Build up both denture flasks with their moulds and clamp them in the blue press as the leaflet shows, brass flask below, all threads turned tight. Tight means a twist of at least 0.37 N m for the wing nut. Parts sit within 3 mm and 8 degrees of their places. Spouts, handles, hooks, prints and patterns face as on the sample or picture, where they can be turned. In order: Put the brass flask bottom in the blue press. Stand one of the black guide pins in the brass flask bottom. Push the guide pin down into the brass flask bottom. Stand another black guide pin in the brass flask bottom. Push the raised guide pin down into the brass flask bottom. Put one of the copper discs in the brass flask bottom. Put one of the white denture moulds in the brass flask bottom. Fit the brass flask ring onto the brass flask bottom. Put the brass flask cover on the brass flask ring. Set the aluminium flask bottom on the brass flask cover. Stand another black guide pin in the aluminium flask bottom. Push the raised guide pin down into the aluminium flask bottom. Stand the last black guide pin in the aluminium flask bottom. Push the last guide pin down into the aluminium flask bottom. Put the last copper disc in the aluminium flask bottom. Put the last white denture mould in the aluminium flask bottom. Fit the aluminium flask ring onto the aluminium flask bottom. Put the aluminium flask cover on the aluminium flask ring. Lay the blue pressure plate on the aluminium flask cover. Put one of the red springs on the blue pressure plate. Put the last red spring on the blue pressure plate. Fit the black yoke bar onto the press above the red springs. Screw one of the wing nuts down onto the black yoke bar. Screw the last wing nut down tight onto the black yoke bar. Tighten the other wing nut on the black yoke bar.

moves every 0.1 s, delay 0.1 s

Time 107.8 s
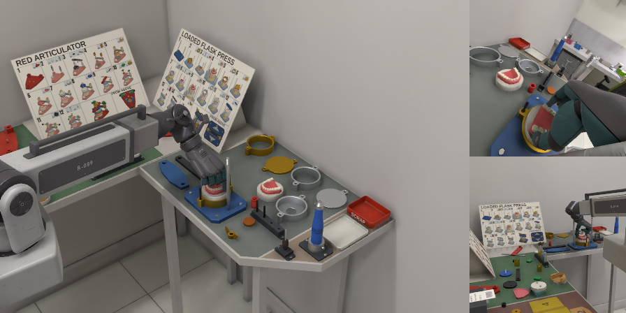C535 R484780615515598514565501424029t515511623i516577623m507532569r492529564l483531556e440728608

R502502499497501502500
R502503500497501503500
R501505500
R501500499500500500500
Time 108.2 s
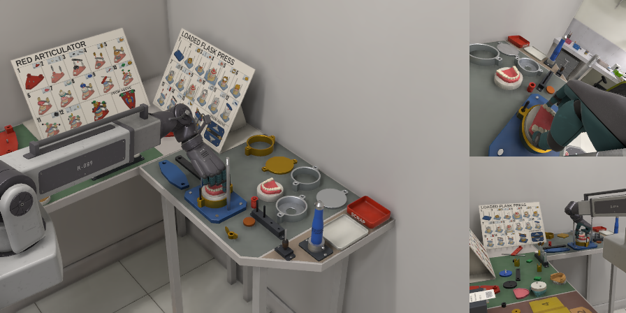C535 R484780615513598511564500423029t515511623i516577623m507532569r492529564l483531556e441728610

hold
R502499500
R501500500499501501500
hold
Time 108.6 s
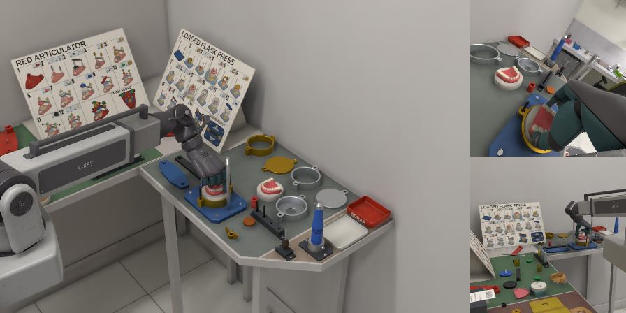C535 R484780615514598512564500423029t515511623i516577623m507532569r492529564l483531556e441728610

hold
R502495500
R502492500
R501493500
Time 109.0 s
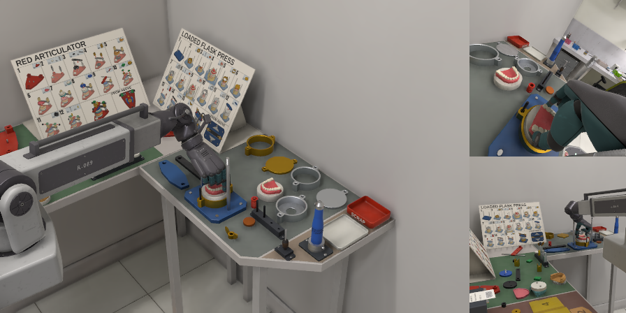C535 R484779615513598511564500423029t515511623i516577623m507532569r492529564l483531556e441728610

hold
hold
hold
R501500500499500501500
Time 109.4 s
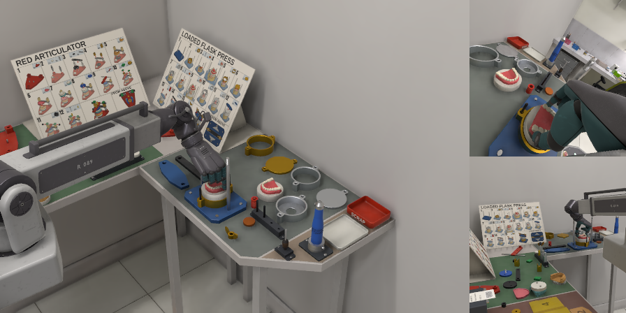C535 R484778615513599511564500423029t515511623i516577623m507532569r492529564l483531556e441726610

R502502500498500502500
R502504500497500502500
R502506500
R502500500500500500500
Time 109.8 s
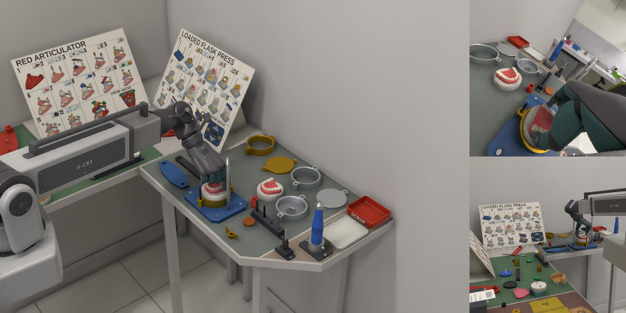C535 R484779614512599510564500424029t515511623i516577623m507532569r492529564l483531556e442727610

R502498501499501501500
hold
hold
hold
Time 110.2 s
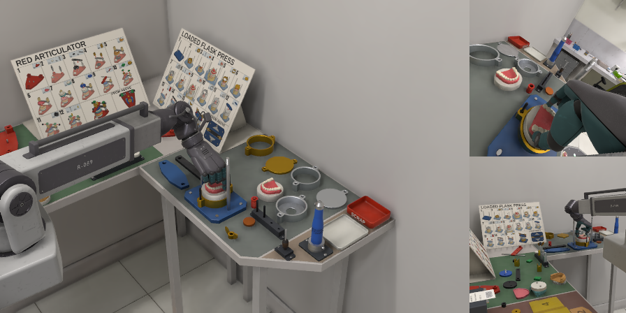C535 R484778615512599510564500423029t515511623i516577623m507532569r492529564l483531556e442726610

hold
R502496501497501501500
R502492501
R502492501
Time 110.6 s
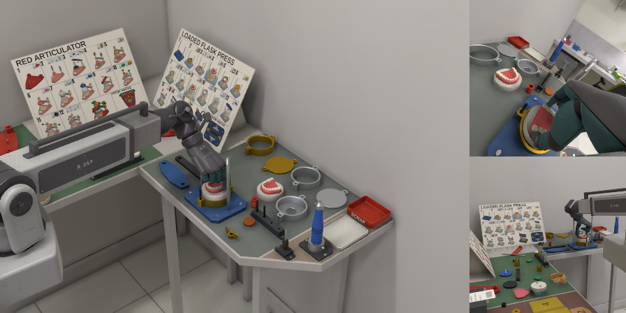C535 R484778615513599510565500424029t515511623i516577623m507532569r492529564l483531556e442726610

hold
hold
hold
R501501501498502502500
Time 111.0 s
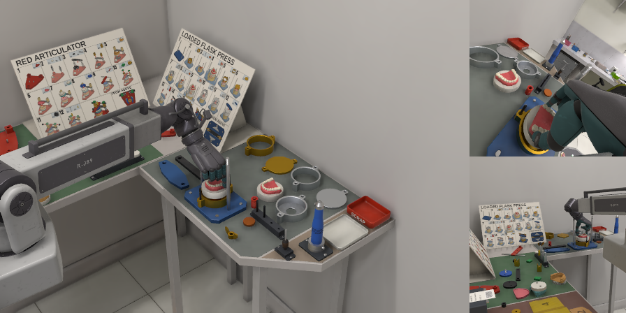C535 R484776615512599509564499424029t515511623i516577623m507532569r492529564l483531556e442725611

R501502502497502503500
R502504502497502504500
R503506502
R502500501499500500500
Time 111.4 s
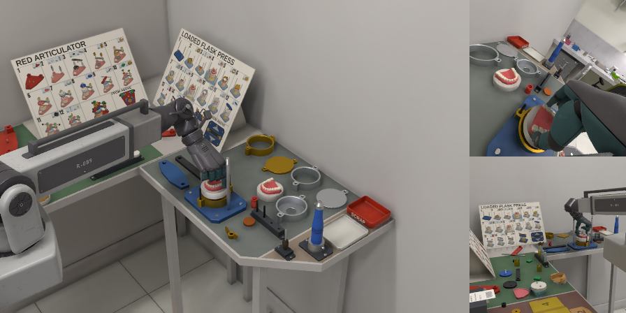C535 R484776615510599509564500423029t515511623i516577623m507532569r492529564l483531556e442725611

hold
R501499500
hold
hold
